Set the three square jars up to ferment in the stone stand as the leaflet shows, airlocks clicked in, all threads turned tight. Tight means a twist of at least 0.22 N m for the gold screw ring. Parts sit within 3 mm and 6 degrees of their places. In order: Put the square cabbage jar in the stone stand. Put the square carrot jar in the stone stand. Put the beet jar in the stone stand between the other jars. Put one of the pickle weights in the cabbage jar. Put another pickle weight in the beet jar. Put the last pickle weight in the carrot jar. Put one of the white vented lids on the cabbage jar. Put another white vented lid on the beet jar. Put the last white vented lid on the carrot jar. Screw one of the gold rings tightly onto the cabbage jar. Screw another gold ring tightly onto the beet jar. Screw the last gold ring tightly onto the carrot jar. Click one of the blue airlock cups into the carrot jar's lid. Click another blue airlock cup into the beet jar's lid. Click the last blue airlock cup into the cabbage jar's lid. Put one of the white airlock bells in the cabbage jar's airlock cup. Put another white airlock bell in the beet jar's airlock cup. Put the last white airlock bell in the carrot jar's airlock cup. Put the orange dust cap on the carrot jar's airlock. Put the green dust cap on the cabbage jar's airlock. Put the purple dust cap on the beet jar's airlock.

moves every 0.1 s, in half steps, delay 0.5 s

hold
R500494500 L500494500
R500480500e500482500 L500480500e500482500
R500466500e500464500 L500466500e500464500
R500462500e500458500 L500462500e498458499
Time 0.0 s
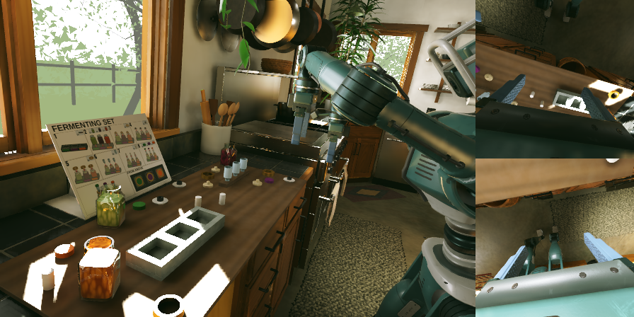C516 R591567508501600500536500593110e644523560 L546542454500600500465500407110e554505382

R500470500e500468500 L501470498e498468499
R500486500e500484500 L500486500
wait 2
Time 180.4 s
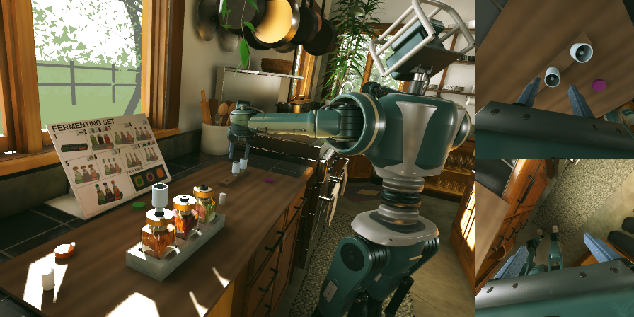C516 R645559578500600500591500543110e719516578 L509592563500600500599500515056e509540489

L497518500
L493536502
L493546502499500502500
L496542502
L498532499
L498522499500500500468
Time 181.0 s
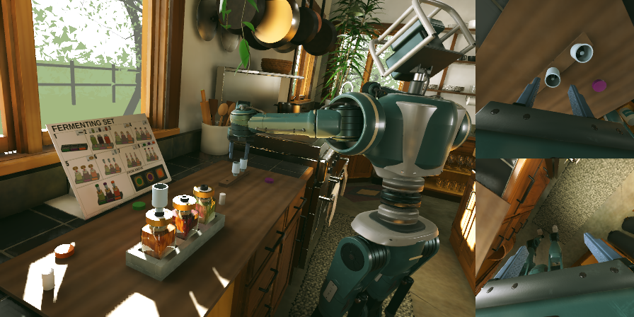C516 R645559578500600500591500542110e719516578 L509592563500600500599500515056e509540489

L498512499
hold
hold
hold
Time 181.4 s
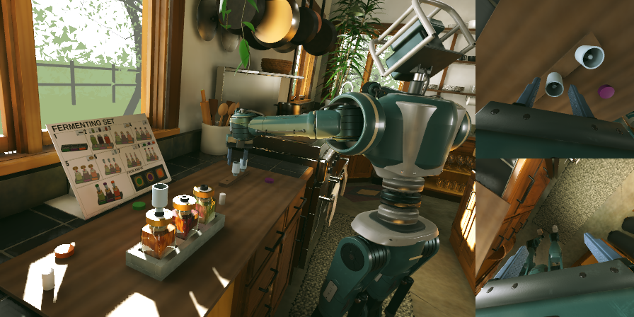C516 R645559578500600500591500542110e719516578 L508601563500600500599500515056e510543489

hold
L500494500
L497466495
L489438482
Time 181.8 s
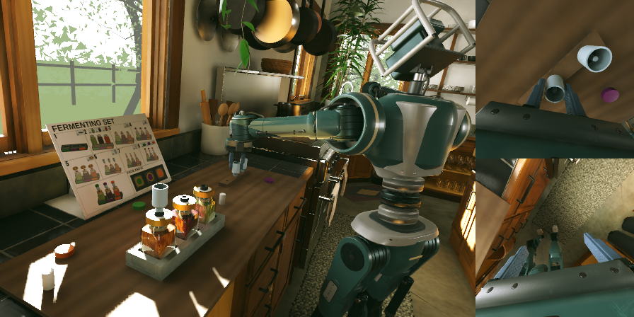C516 R645559578500600500591500542110e719516578 L508604563500600500599500515033e510544489

L467432450
L447440417
L439454397
L441466391
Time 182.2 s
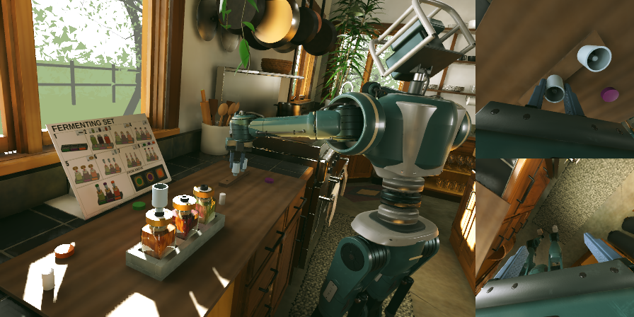C516 R645559578500600500591500542110e719516578 L508601563500600500599500515033e509543489

L442472387
L445474386
L449474385
L452474384
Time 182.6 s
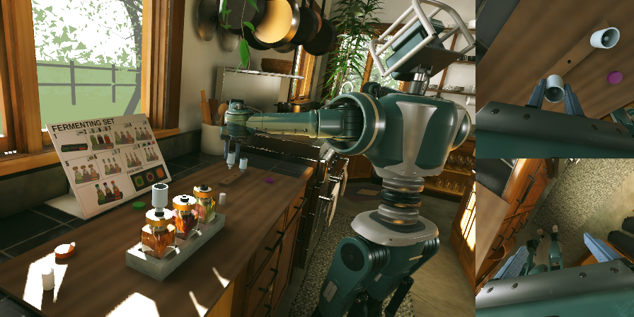C516 R645559578500600500591500543110e719516578 L498588547499600500599500515033e504537473

L456472383
L460472381
L467474379
L471474377
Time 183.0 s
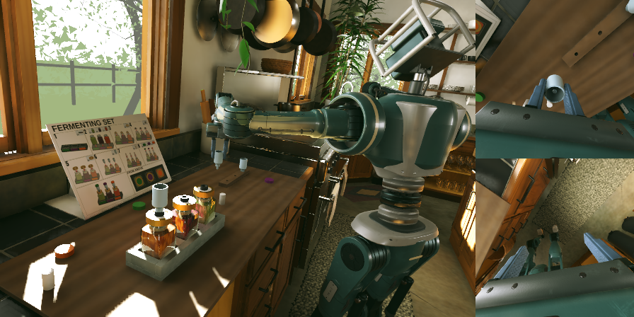C516 R645559578500600500591500542110e719516578 L486582522499600500599501515033e504532450

L474472377
L477472377
L481474375e553484429
L485474373e557486433
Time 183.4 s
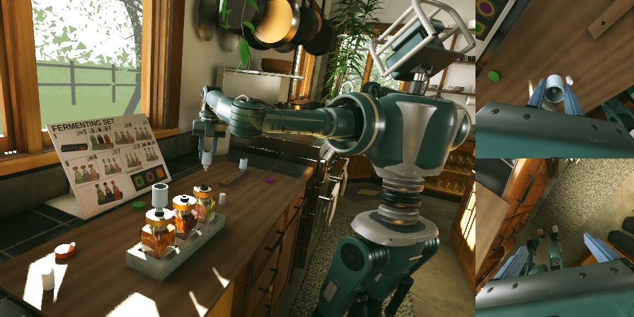C516 R645559578500600500591500542110e719516578 L478576496499600500599501515033e510526429

L492474374e555490442
L494476376
L497482378
L502490388
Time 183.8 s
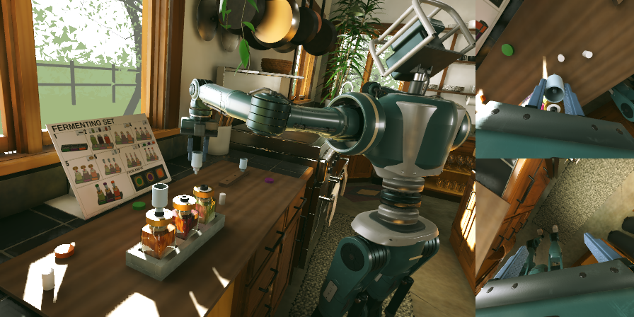C516 R645559578500600500591500542110e719516578 L473570469499600500599501515033e521521412

L504504413
L503518444e522508484
L501516474e509510492
hold
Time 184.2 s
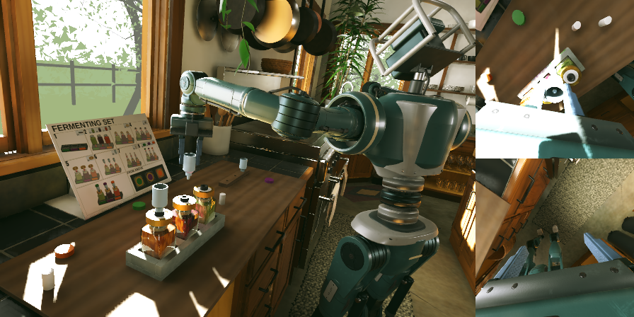C516 R645559578500600500591500542110e719516578 L472565442500600500599500515033e533519400

L500500500
hold
hold
hold
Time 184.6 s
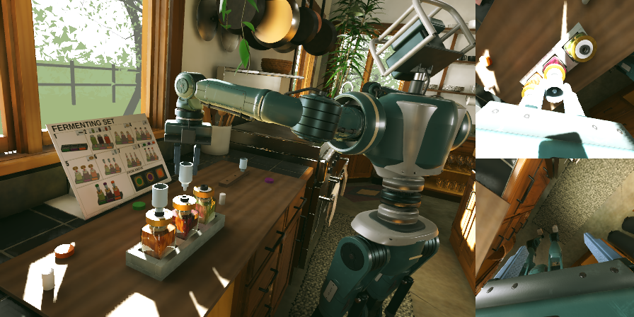C516 R645559578500600500591500542110e719516578 L473567429500600500599500515033e539519396

hold
L501502498
L501506498501500498500
L501508498
L500510500
L500512500
L500512500
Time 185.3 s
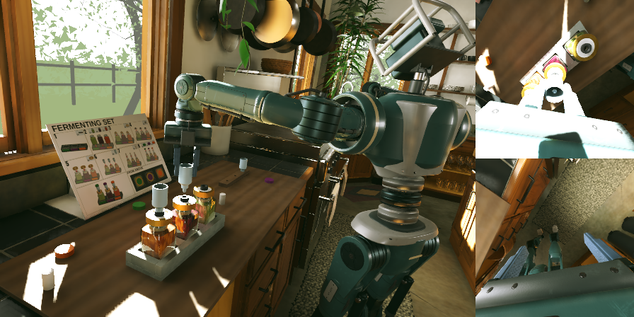C516 R645559578500600500591500542110e719516578 L473567428500600500599500515033e539519396

L501510498
L500510500
L500512500
L499512502502500501500
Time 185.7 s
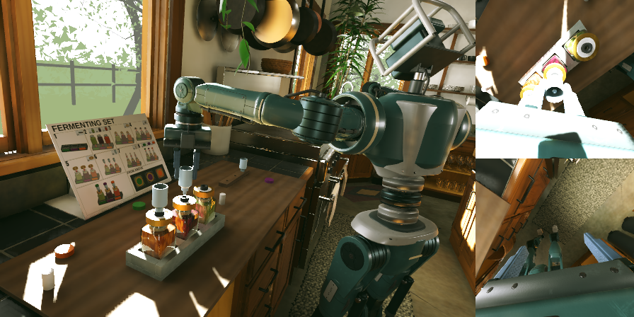C516 R645559578500600500591500542110e719516578 L473569428500600500599500515033e540519396

L499512502
L500512503
L500512503
L499518502
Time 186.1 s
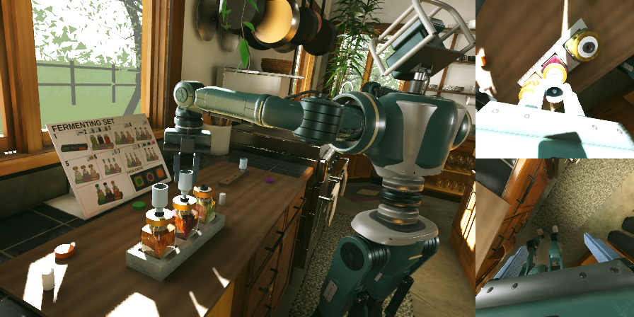C516 R645559578500600500591500543110e719516578 L473572428500600500599500515033e540520396

L497522503
L497526503
L497530503
L496504499
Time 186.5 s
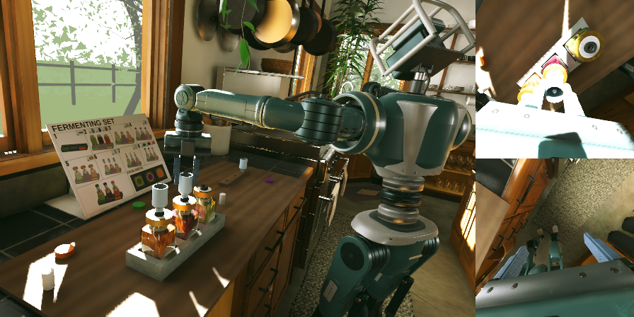C516 R645559578500600500591500543110e719516578 L473573428499600500599501515033e540520395

L497502500
hold
hold
hold
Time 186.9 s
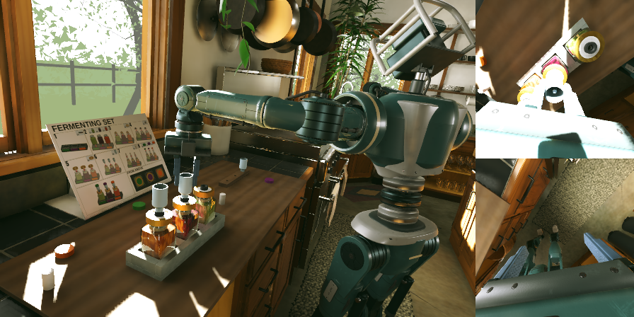C516 R646559578500600500591500543110e719516578 L473574428499600500599501516033e540520396

hold
L499498502
L499496502
hold
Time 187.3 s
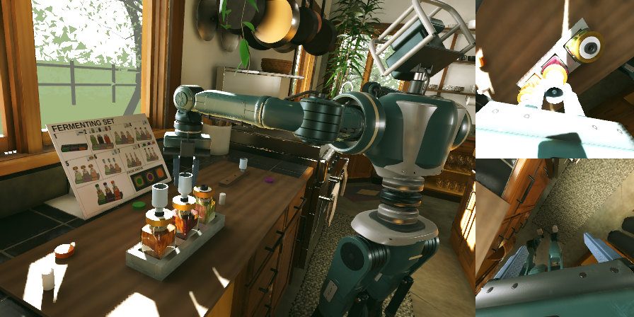C516 R645559578500600500591500542110e719516578 L473574428500600500599500515033e540520395

hold
hold
L500500500
hold
hold
